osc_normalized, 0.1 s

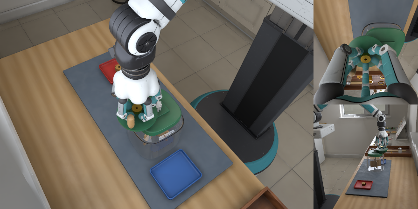R 686 -25 231, 0 0 -100, -55 83 0, 30, tips 0 -23 146, 22 -7 146, 13 19 146, -14 19 146, -22 -7 146. Base. Camera 874 262 766, -37 -42 -83, -80 60 6

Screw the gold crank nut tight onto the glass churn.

[0.000, 0.000, 0.000, 0.000, 0.000, 0.000, 0.66, 0.000, 0.019, 0.000, -0.019, 0.006, 0.000, -0.012, -0.013, 0.000, 0.012, -0.019, 0.000, 0.008, 0.005, -0.004, 0.000, 0.000, 0.000]
